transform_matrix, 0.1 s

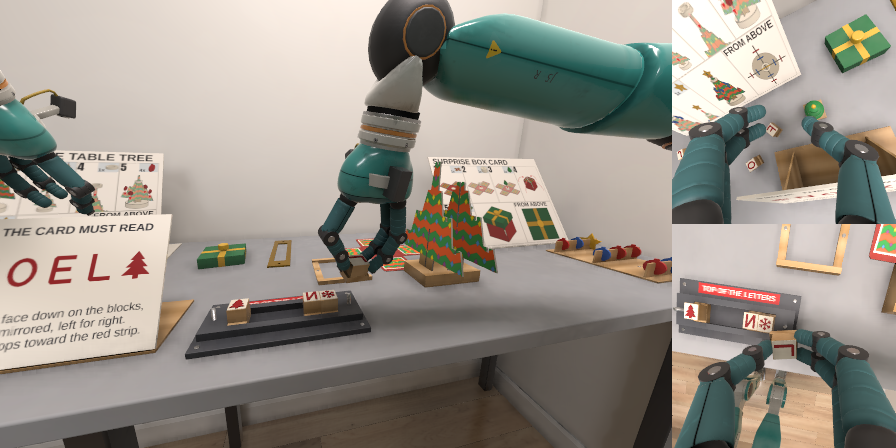R 463 -109 96, 27 10 -96, 20 -98 -5, 21, tips 0 -19 145, 12 19 146, -12 19 146. L 615 313 170, 59 8 -80, -29 -91 -30, 39, tips 0 29 146, 12 -28 147, -12 -28 146. Base. Camera 189 -20 205, 96 -21 -21, -21 -98 0
right matrix: 0.942 0.200 0.270 0.463 0.178 -0.979 0.101 -0.109 0.285 -0.047 -0.957 0.096; gripper: 0.021; thumb: 0.000 -0.019 0.145; index: 0.012 0.019 0.146; middle: -0.012 0.019 0.146
left matrix: 0.756 -0.287 0.588 0.615 -0.409 -0.909 0.082 0.313 0.511 -0.302 -0.804 0.170; gripper: 0.039; thumb: 0.000 0.029 0.146; index: 0.012 -0.028 0.147; middle: -0.012 -0.028 0.146
base: 0.000 0.000 0.000

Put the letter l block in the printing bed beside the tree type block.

right matrix: 0.934 -0.209 0.290 0.467 -0.253 -0.960 0.123 -0.077 0.253 -0.189 -0.949 0.098; gripper: 0.006; thumb: 0.000 -0.011 0.142; index: 0.012 0.012 0.144; middle: -0.012 0.012 0.144
left matrix: 0.756 -0.287 0.589 0.615 -0.409 -0.909 0.081 0.313 0.512 -0.302 -0.804 0.170; middle: -0.012 -0.027 0.146
